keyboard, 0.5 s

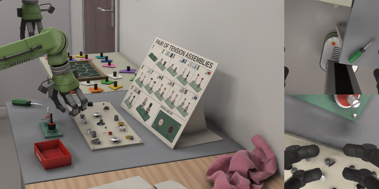R -220 550 1418, 17 97 17, -70 0 72, 28, tips 18 -22 130, 18 22 131, -18 22 131, -18 -22 131. L -401 386 1689, 0 100 0, 48 0 -88, 126, tips 18 74 147, 18 -74 147, -18 -74 147, -18 74 147. Base. Camera 587, 1 32 95, 100 -2 0

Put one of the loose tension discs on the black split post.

R> d77 f4 w42 e1 x1 L> d1
